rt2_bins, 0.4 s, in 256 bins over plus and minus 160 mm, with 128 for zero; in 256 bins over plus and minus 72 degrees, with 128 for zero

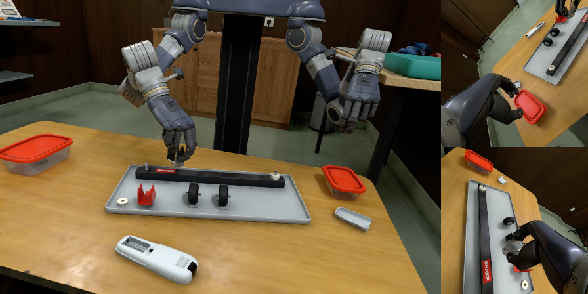R 560 -197 603, 0 -2 -100, 62 79 -1, 25, tips 15 28 124, 23 68 125, 5 68 125, -10 42 56, -22 41 51. L 487 241 675, 0 0 -100, -90 44 0, 32, tips 14 -23 125, 23 -70 125, 6 -70 125, -10 -40 66, -21 -39 60. Base. Camera 1195 -140 901, -91 7 -40, 4 100 8

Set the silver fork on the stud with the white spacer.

0 117 204 129 128 128 73 229 127 128 128 128 128 128 128 128 128 128 128 128 128 128 128 128 128 128 128 128 128 170 128 128 128 128 128 128 128 128 128 128 128 128 128 128 128 128 128 128
